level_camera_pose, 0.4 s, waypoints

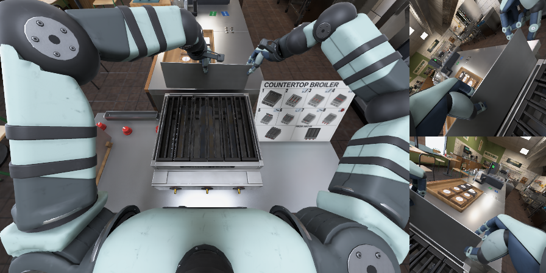R 175 345 506, -42 91 1, 1 -1 100, 15, tips 12 20 104, 13 58 105, 5 37 61, -8 34 55. L 6 351 507, 5 100 5, -23 7 -97, 0, tips 12 -35 104, 18 -45 105, 2 -42 105, -11 -39 102. Base. Head 0 60. Camera 1388, 0 87 49, 100 0 0
R544586376458591501501499600015t500500500i500500500m500500500r500500500 L502588377505600505477507403000t500500500i500500500m500500500r500500500 B500500500 E500500

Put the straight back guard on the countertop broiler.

R543587376458591501500499600015m500500502 L502587376506600506476507403000t500467479i498523487m502507496r502506497
